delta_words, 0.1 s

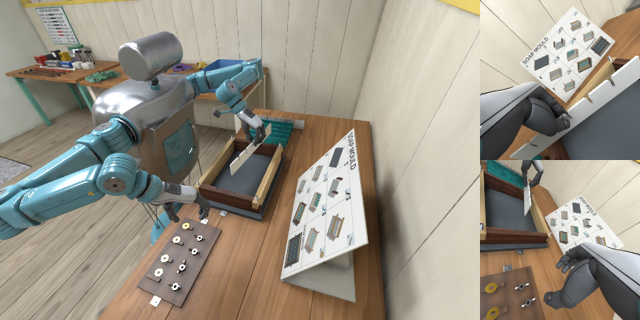R -174 488 377, 0 100 0, 97 0 22, 52, tips 15 13 124, 21 80 125, 4 80 125. L 26 505 737, 7 100 -4, -86 8 51, 0, tips 15 -38 124, 21 -51 126, 4 -53 125. Base. Camera 660, -4 63 78, 100 7 0

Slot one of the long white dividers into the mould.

R right 0 tipaway 0 open 1t500500500i500500500m500500500 L left 16 down 12 near 38 ccw 7t502486495i499510496m500503498 B500500500
